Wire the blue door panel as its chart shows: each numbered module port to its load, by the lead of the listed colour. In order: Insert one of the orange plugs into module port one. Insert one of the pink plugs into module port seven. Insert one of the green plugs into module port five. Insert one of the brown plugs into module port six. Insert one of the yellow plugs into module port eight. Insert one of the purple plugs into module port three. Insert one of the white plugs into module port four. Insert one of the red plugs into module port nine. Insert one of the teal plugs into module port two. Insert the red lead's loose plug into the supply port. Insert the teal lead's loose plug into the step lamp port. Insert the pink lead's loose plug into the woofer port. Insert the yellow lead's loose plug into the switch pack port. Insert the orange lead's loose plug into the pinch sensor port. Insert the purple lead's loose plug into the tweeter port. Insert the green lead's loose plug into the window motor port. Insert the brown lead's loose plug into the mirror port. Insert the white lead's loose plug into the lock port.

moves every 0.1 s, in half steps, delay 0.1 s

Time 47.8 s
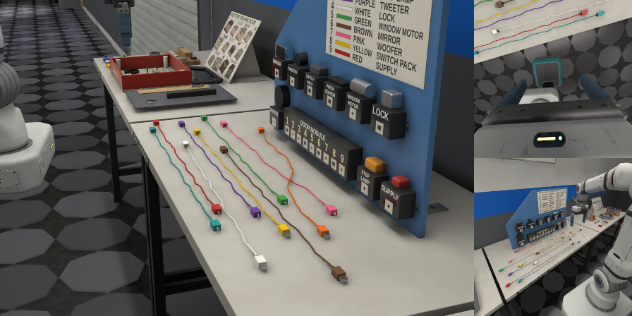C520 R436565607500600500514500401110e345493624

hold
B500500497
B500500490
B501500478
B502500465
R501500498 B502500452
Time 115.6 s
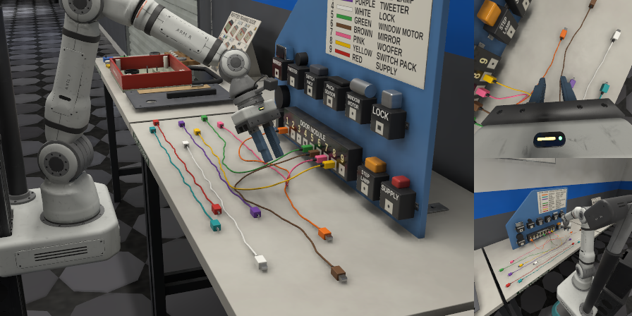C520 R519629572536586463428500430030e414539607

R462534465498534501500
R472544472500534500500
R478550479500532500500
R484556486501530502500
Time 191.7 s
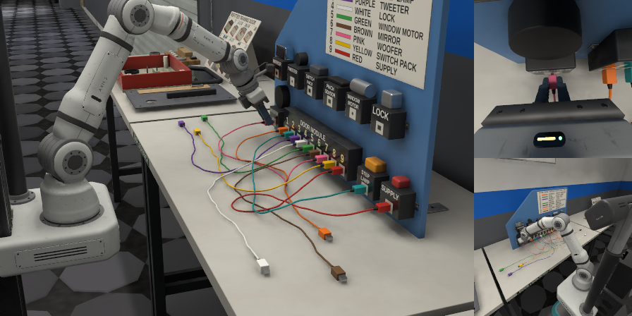C520 R526645705546587516532500405015e433552645

R503496505
R499496504
R494496502
hold
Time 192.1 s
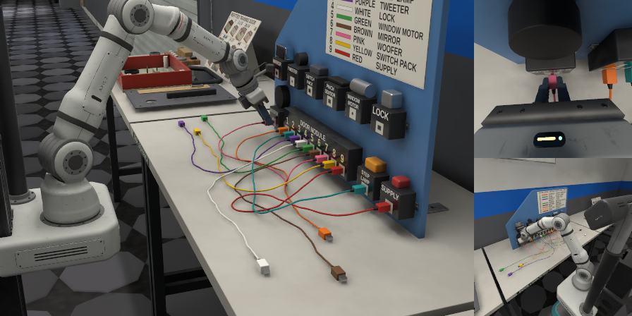C520 R526645705547587516532500405015e433552644

hold
R497494503
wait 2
R501496504502502499500
R507498504502506499500
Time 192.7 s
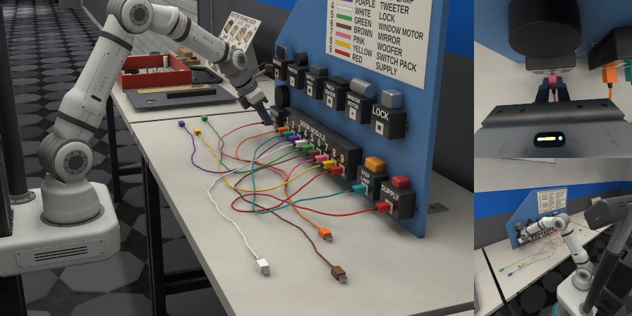C520 R526645704547587516532500405015e432552644

R514498507
R519498508
R520498507
R516498506
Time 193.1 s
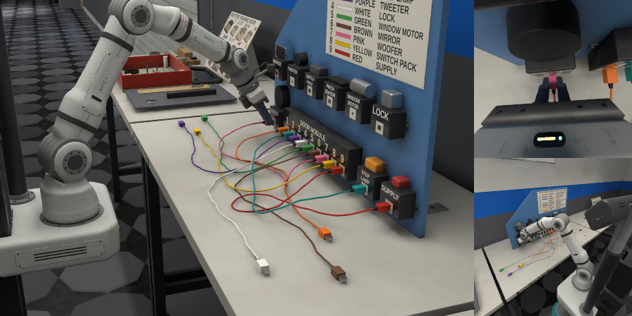C520 R527645705547587515529501404015e434553645

R509498504
R503498503
R498498501
R494498500501500498500
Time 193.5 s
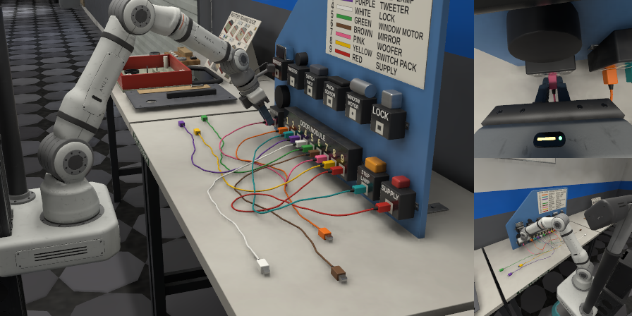C520 R527645705547587515529501404015e434553645

hold
hold
R498498501500500500500
hold
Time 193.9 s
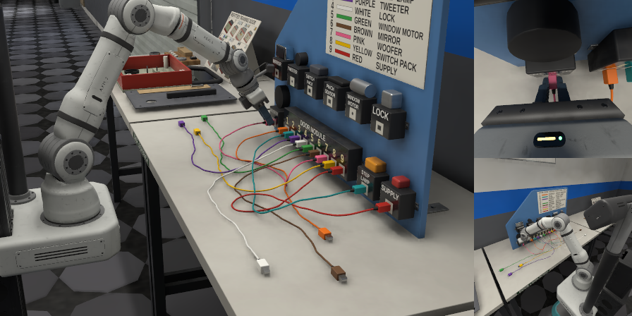C520 R527645705548586515529501404015e433552645

hold
hold
R500500500
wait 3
R500498500500500500515
hold
hold
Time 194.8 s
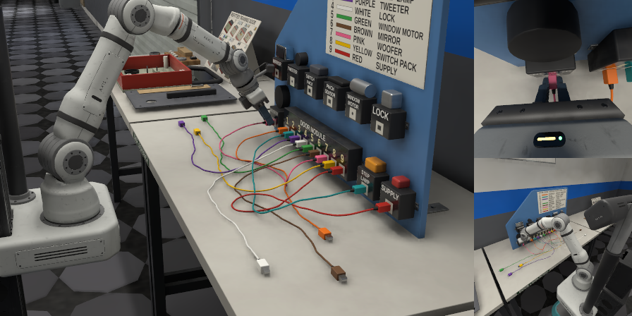C520 R527645705548586515529501404015e433552645

hold
hold
R491490498500496500500
R482472496500488500500
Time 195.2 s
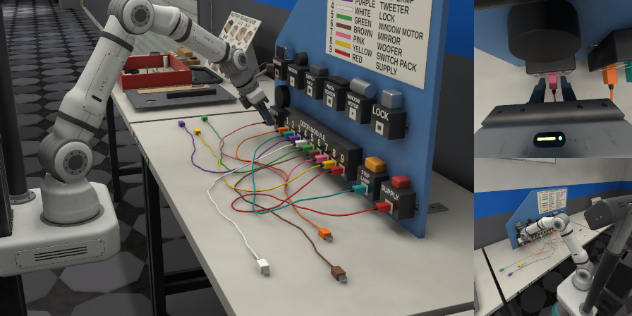C520 R527645705548586515529501404030e433552645

R472450495500480500500
R464436497500472500500
R458434499500466500500
R455438501500462500500
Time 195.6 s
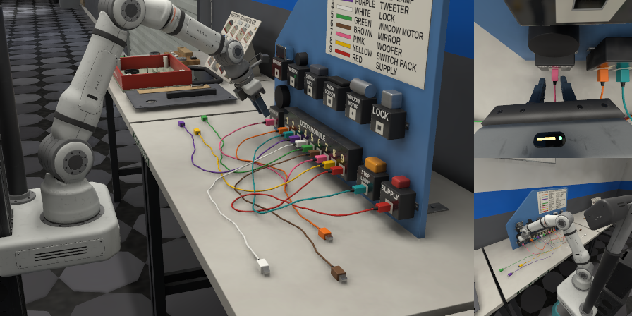C520 R521636704546586522542501409030e427548639

R452450506500462500500
R447462510500462500500
R444476515500462500500
R443486519500462500500
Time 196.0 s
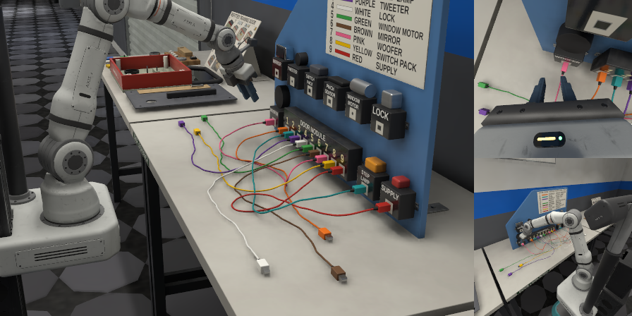C520 R511625705538586534565501424030e419543633

R442498521500462500500
R438508524500462500500
R437514527500462500500
R437516527500462500500
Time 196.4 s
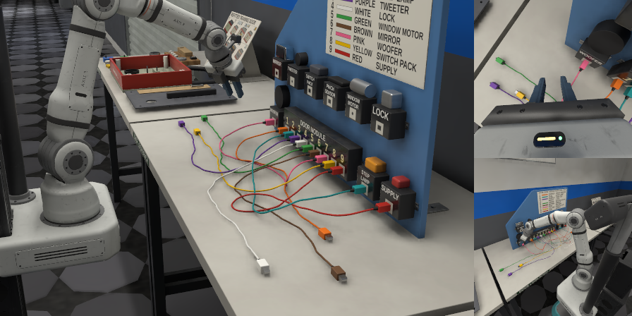C520 R498624710528586543584500446030e414541630

R437516527500462500500
R436514525500462500500
R436516525500462500500
R440518524500462500500
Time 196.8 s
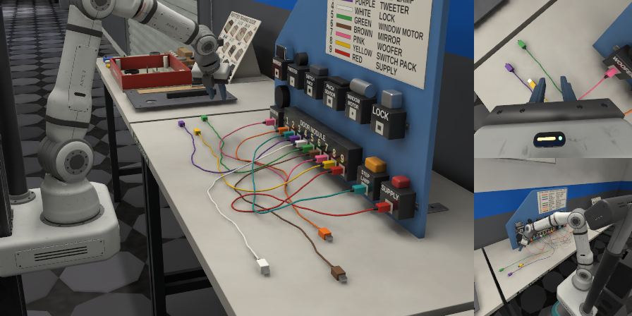C520 R483628716513586550597500475030e411540630

R445524520500462500500
R455532518500464500500
R464542513501468502500
R471550510501470502500
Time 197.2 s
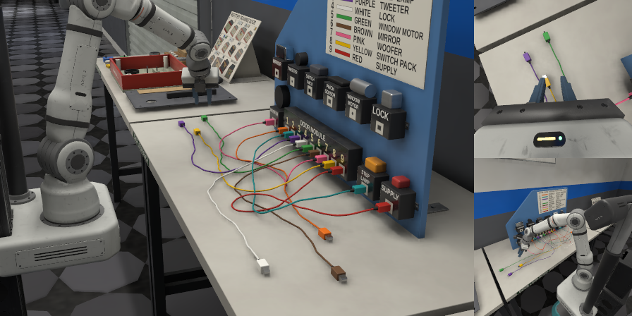C520 R473633720501586551600499499030e412541632

R481556505500470500500
R486560504500470500500
R492556502500476500500
R498546499500482500500
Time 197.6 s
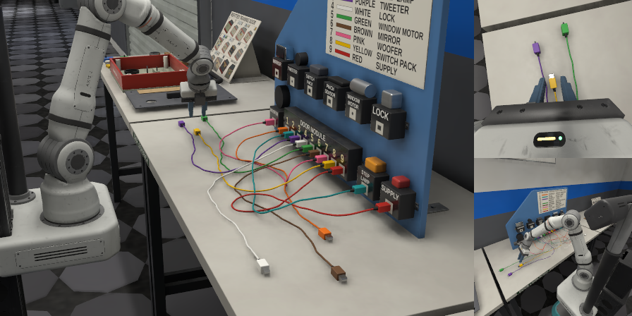C520 R468645721489586550598500521030e418544638

R499528498500488500500
hold
hold
hold
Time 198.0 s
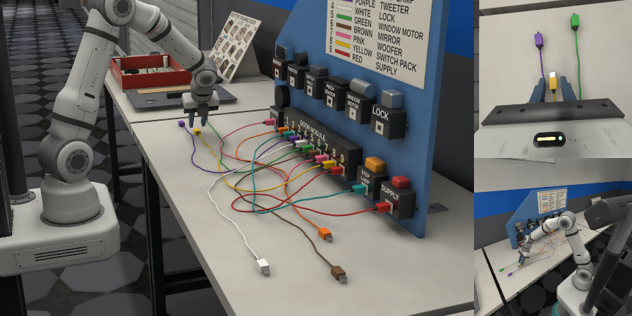C520 R467651721484586549595500531030e422546641

R500500500
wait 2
R499502498
R499514498
R499526498
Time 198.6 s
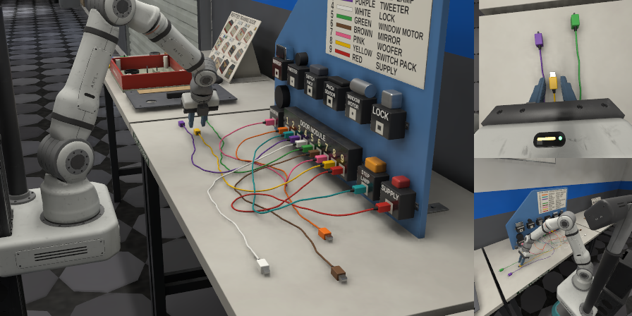C520 R467652721484586549595500531030e422546641

R500530500
R500526500
R500514500
hold
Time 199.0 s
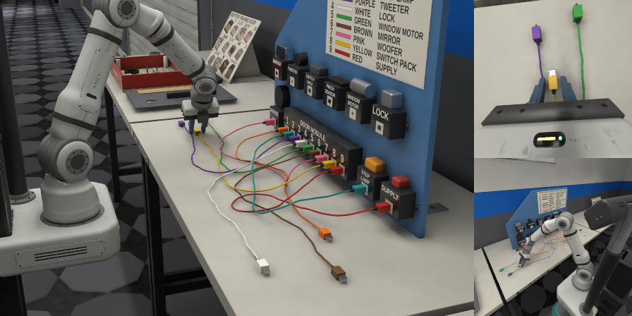C520 R467657721484586549595500531030e424548643

hold
hold
R500506500499500498470
hold
hold
